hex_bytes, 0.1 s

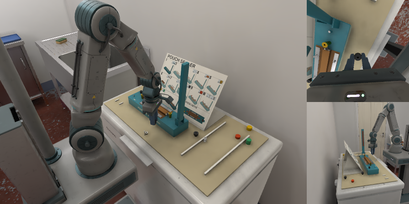R -38 658 769, 1 100 0, -43 0 -91, 22. Base. Camera 764, -4 58 81, 100 6 0

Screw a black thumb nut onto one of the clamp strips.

7CC7167C380A7F3669DFF800800800
